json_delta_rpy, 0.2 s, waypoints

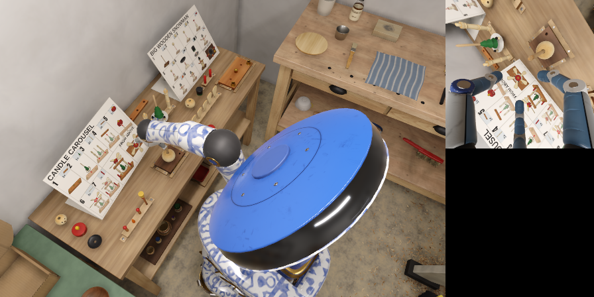R 528 19 230, 43 -25 -87, -41 80 -43, 68, tips 0 -41 146, 37 21 146, -36 21 146. Base. Camera -124 366 1281, 33 -40 -86, -77 -64 0

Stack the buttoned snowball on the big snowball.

{"arm": {"position": {"x": 0.5, "y": 0.0, "z": -0.7}, "rotation": {"roll": 0.1, "pitch": 0.1, "yaw": 0.2}, "thumb": {"thumb_x": 0.0, "thumb_y": -0.2, "thumb_z": 0.0}, "index": {"index_x": 0.1, "index_y": 0.4, "index_z": 0.2}, "middle": {"middle_x": 0.1, "middle_y": 0.2, "middle_z": 0.0}}, "base": {"forward": 69.0, "left": -44.1, "turn_left": 8.4}}
